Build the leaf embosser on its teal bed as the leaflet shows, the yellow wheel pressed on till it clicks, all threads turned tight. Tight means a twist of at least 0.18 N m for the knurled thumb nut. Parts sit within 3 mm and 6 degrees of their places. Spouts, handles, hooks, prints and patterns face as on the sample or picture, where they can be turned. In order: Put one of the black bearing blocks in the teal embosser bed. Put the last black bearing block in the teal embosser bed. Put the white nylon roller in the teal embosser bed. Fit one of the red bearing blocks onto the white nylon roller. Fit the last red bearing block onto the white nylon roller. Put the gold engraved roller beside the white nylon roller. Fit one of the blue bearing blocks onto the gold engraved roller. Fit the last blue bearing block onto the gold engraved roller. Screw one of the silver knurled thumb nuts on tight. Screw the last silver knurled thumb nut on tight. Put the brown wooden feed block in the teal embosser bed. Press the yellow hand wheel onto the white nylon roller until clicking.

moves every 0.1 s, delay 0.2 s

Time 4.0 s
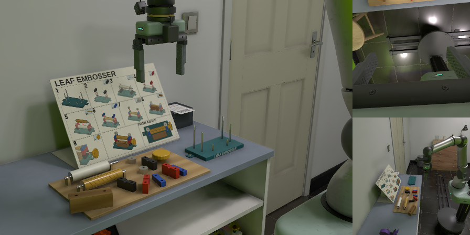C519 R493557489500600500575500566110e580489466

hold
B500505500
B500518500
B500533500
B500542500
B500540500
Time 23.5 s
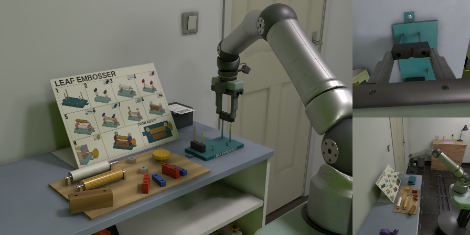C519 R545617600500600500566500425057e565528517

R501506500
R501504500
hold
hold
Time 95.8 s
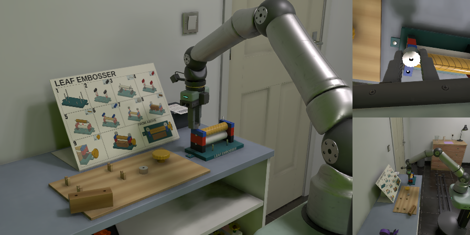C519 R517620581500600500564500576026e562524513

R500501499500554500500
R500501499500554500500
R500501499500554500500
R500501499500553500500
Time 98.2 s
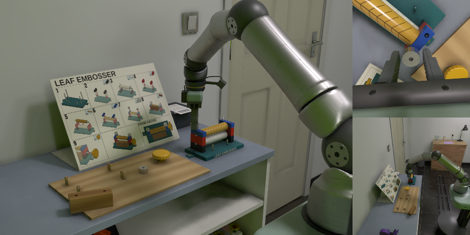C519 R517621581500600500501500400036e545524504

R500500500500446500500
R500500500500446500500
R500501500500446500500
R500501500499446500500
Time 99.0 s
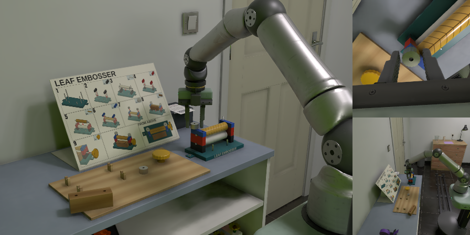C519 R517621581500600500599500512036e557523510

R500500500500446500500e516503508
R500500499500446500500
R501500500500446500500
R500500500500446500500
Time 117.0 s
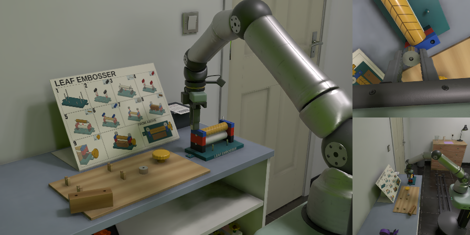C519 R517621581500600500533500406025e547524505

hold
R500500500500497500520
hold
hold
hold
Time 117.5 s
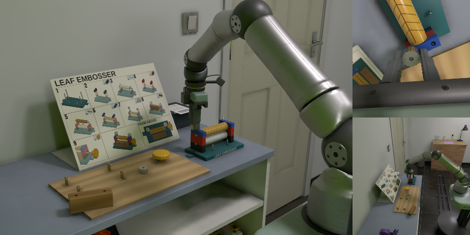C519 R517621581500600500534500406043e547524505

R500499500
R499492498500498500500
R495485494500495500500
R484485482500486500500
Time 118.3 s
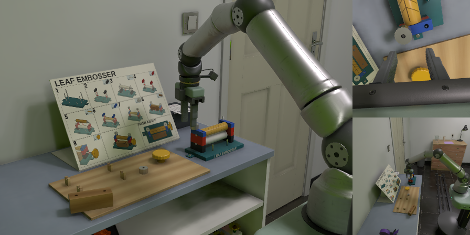C519 R510615573500600500555500417045e547519499

R458511453500462500500
R460513456500464500500
R463514459500467500500
R471518467500474500500
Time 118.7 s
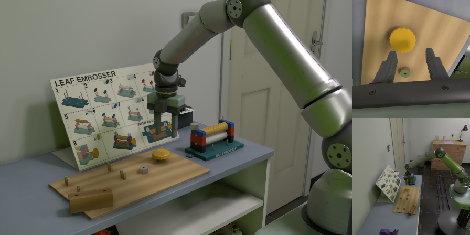C519 R491619552500600500592500461045e542516492

R478521476500481500500
R488521487500489500500
R496517496
R500511499
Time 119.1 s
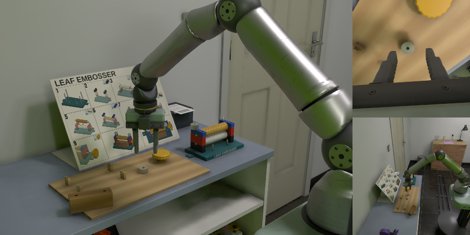C519 R477628537500600500600500504045e535519489

hold
hold
hold
R500508501
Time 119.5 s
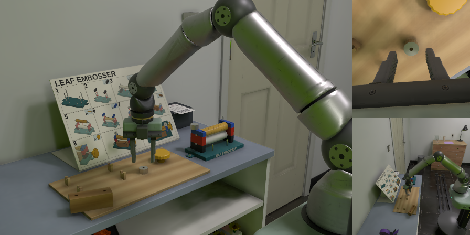C519 R477632536500600500600500505045e534520490

R500517501
R500520501
R500516500
R500509500
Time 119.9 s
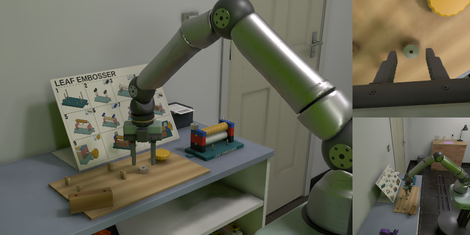C519 R477637536500600500600500505045e533523491

hold
hold
R500500500
R500500500500500500460
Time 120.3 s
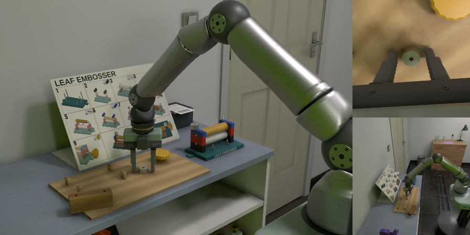C519 R477640536500600500600500505045e532525492

R500500499500500500460
R500500499500500500474
R500500500
R500498501
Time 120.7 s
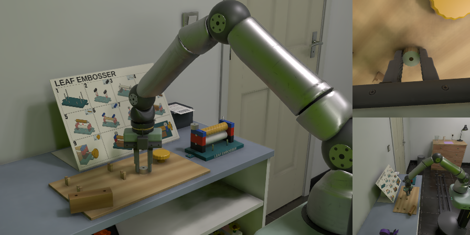C519 R477640536500600500600500505026e532525492

R500491500
R500481500500499500500
R503468503500496500500
R507459508499492500500
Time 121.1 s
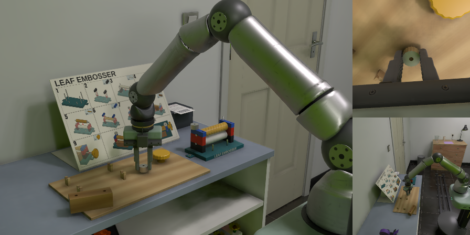C519 R477637536500600500600500505026e532524491

R517462517499480500500
R526471526500469499500
R531480531500463500500
R532487534500459500500
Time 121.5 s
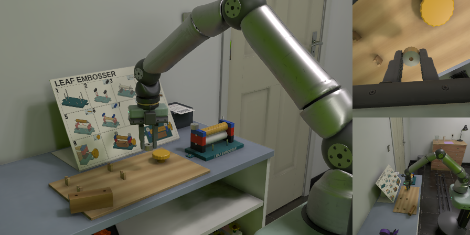C519 R484620544500600500594500535026e543515492

R534492535500458500500
R534493534500458500500
R534492534500458500500e529504522
R534492535500457500500e529506521
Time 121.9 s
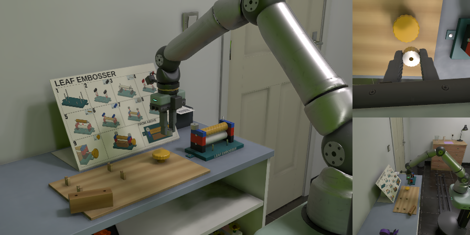C519 R497616557500600500561500579026e552515499

R534493535501458500500e527508519
R534493534501458500500
R534492535500458500500
R534492535500457500500
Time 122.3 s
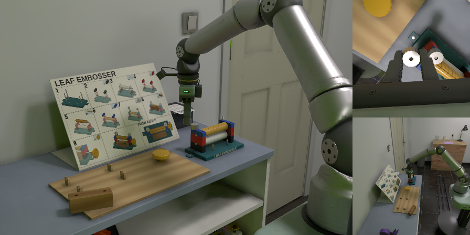C519 R512612572500600500501500600026e565518508

R533493535500457500500
R533493534500458500500
R532494533500460500500
R530495531501462500500
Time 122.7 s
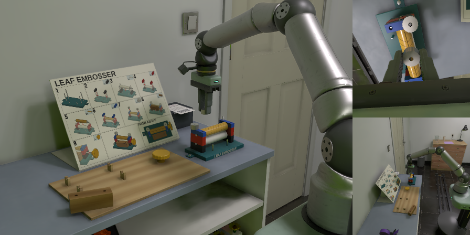C519 R527609588500600499439500580026e576524516

R526499526501467500500
R522504521500474500500
R514509514500482500500
R508512508500490500500
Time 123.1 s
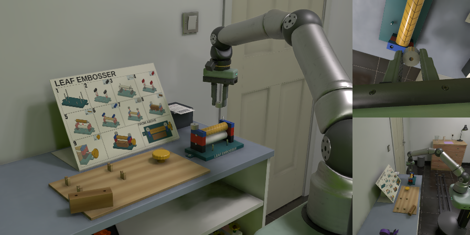C519 R540607601500600499407500537026e583532522

R502512503501495500500
R500511501
R500510500
R500510500
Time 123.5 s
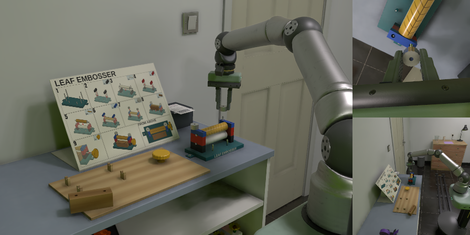C519 R543613604500600500403500523026e584537525

R500506500
hold
hold
hold
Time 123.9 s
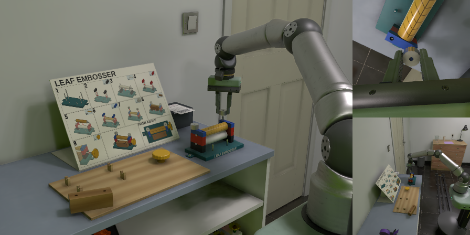C519 R543616604500600500403500524026e585538526

R500502500
R500504500
R500505500
R500505500
R500505500
R500505500
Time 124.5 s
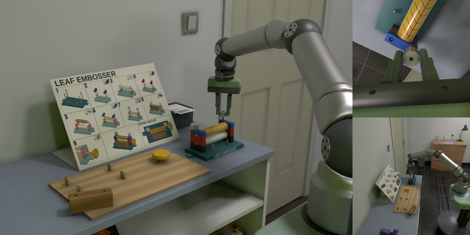C519 R543617604500600500403500524026e585538526

R500505500
R500504500
R500502500
hold
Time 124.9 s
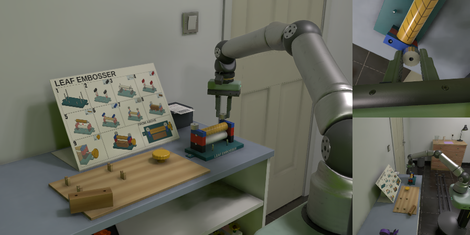C519 R543620604500600500403500524026e584539527

hold
R500501500500514500500
R500501500500530500500
R500501500500542500500
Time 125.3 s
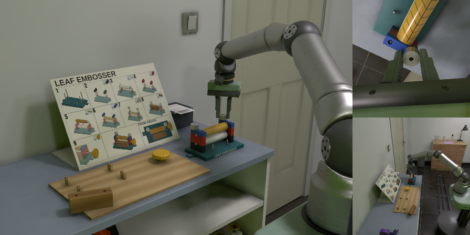C519 R543620604500600500405500532026e584539526

R500501500500550500500
R500501500500553500500
R500501500500554500500
R500501500500554500500e494497498
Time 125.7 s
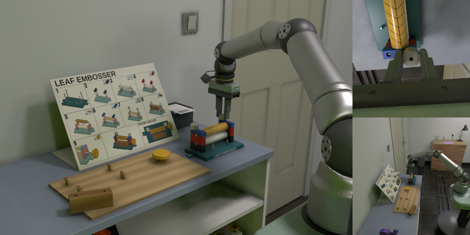C519 R543620604500600500442500581026e581537525

R500501500500554500500
R501501500500554500500
R500501499500554501500
R500501499500554500500
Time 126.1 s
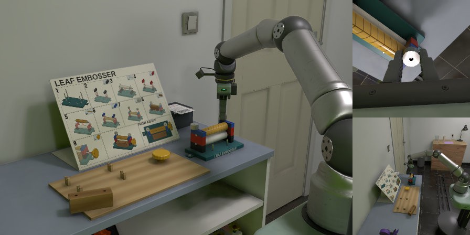C519 R543620604500600500521500598026e577536524

R500501499500554500500
R500501499500554500500
R500501499500554500500
R500501499500554500500
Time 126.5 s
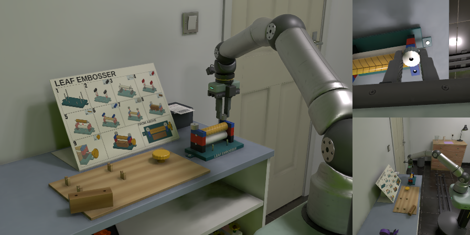C519 R543620604500600500586500550026e573535523

R500501499500554500500
R500501499500554500500
R500501499500554500500
R499501499500554500500
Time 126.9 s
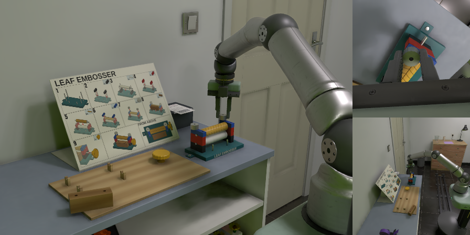C519 R543620604500600500592500460026e566534521

R499501499500554500500
R499501499500554500500
R499501499500554500500
R499501499500554500500
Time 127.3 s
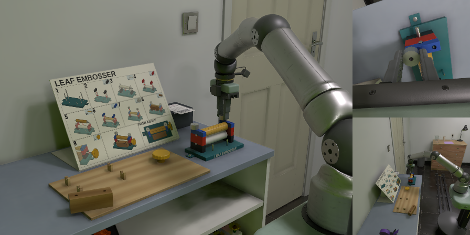C519 R543620604500600500542500409026e562535520

R499501499500554500500
R499501500500554500500
R499501500500552500500
R499501500501544500500
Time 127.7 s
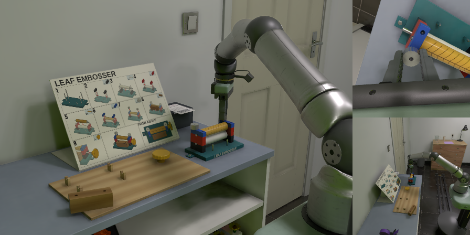C519 R543620604500600500451500413026e556536518

R499501500501534500500
R499501500500519500500
R499501500500506500500
hold
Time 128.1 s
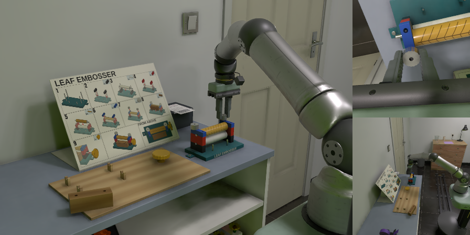C519 R543620604500600500415500448026e553537518

hold
R499501500500486500511
R500501500500470500500
R500501500500458500500e512496502
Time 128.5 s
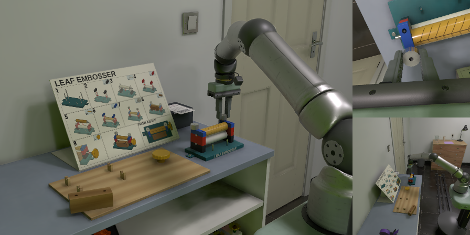C519 R543620604500600500419500442034e554537518

R501499501500450500500
R500499501500447500500
R500500500500446500500
R501500500500446500500
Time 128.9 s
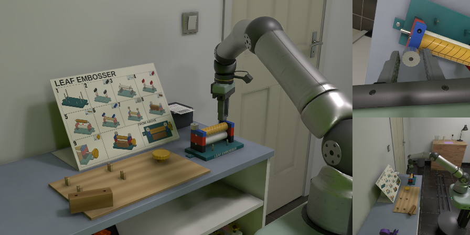C519 R543620604500600500468500405037e557536519

R500500500500446500500
R499500500500446500500
R500500500500446500500
R500500500500446500500
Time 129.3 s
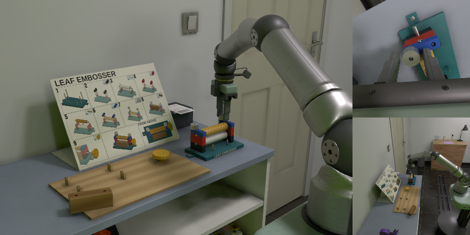C519 R543620604500600500549500413037e562535520

R500500500500447500500
R500500500500446500500
R500500500500446500500
R500500500500446500500
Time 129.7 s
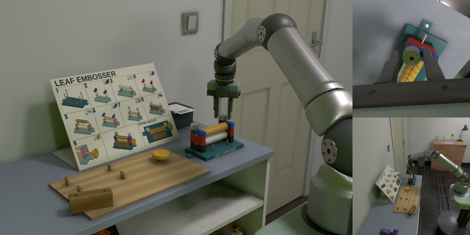C519 R543620604500600501597500477037e567534521

R500500500500446500500
R500500500500446500500
R500500500500446500500
R500500500500447499500
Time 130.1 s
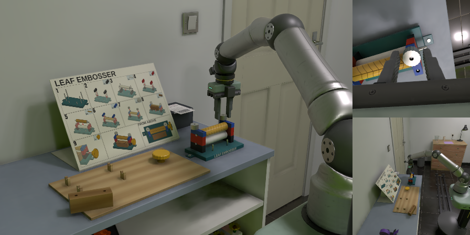C519 R543620604499600500582500557037e572534522

R500500500500447499500
R500500500500446500500
R501500500500446500500e514504505
R500501499500446500500
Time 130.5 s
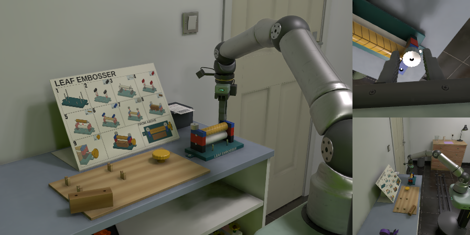C519 R543620604500600500514500599037e576536524

R500501500500446500500
R500500500500446500500
R500500500500448500500
R500500500500456500500
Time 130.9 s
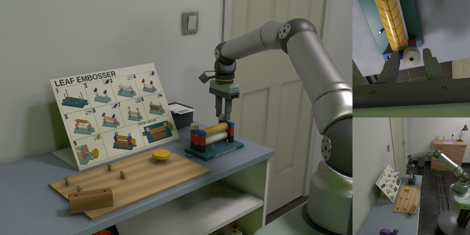C519 R543620604500600500436500576037e581538526

R500500500500466500500
R500500500500481500500
R500500500500493500500
hold
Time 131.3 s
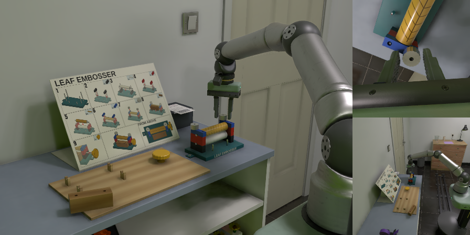C519 R543620604500600500404500526037e584539527

hold
R499500500500515500464
R499500500500530500500
R500500500500541500500
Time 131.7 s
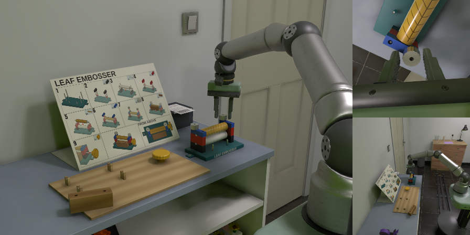C519 R543620604500600500404500527035e585539527

R500500500500550500500
R500500500500553500500
R500500500500554500500
R500500500500554500500
